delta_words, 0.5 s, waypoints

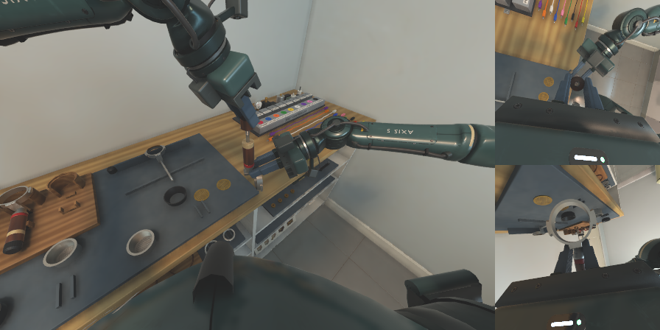R 16 304 296, -89 43 -14, 15 0 -99, 20. L -1 157 295, 41 86 31, 65 -3 -76, 25. Base. Camera 456, 0 70 72, 100 0 0

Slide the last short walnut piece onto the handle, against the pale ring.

R up 1 tipaway 0 close 20 L down 10 close 25 B500500500
